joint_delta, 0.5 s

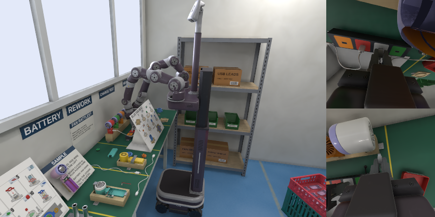R joints -22 34 61 66 -118 11 138, 497 -53 96, 44 0 -90, 0 -100 1, 11. L joints -11 73 -1 89 5 35 6, 430 105 62, -27 0 -96, -1 -100 0, 15. Torso joints 835. Base. Camera -113 1504 744, 19 -92 -33, -98 -21 2

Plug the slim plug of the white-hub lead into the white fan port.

R501504493502503499496489 L500519503485500492500491 B500500500
